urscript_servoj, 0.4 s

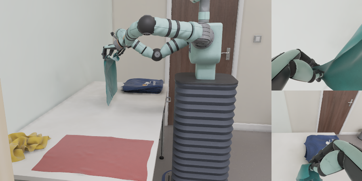R joints 60 -5 17 71 3 -144 174, 597 -271 1141, 55 -16 -82, -51 -84 -18, 0, tips 12 32 104, 18 40 105, 3 38 105. L joints 91 54 -90 104 52 -66 102, 589 114 1155, 38 0 -93, -91 18 -37, 0, tips 14 -38 104, 19 -42 106, 4 -32 102. Torso joints 375. Base. Camera 159 1613 1359, 15 -96 -25, -99 -16 0
servoj([1.0434, -0.0819, 0.3003, 1.2457, 0.0499, -2.5093, 3.0298]) # right
rq_move(255) # right
set_thumb([0.012, 0.032, 0.104]) # right
set_index([0.018, 0.040, 0.105]) # right
set_middle([0.003, 0.038, 0.105]) # right
servoj([1.5838, 0.9433, -1.5631, 1.8119, 0.9028, -1.1469, 1.7722]) # left
rq_move(255) # left
set_thumb([0.014, -0.038, 0.104]) # left
set_index([0.019, -0.042, 0.106]) # left
set_middle([0.004, -0.032, 0.102]) # left
set_torso([0.375])
set_base([0.000, 0.000, 0.0000])

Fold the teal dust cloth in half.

servoj([1.0831, -0.0249, 0.2801, 1.0456, 0.0168, -2.3302, 3.0283]) # right
set_thumb([0.019, 0.071, 0.079]) # right
set_index([0.013, 0.013, 0.086]) # right
set_middle([0.006, 0.024, 0.095]) # right
servoj([1.5381, 0.8960, -1.5579, 1.7243, 0.8122, -1.0975, 1.7654]) # left
set_thumb([0.019, -0.074, 0.077]) # left
set_index([0.014, -0.013, 0.087]) # left
set_middle([0.006, -0.024, 0.096]) # left
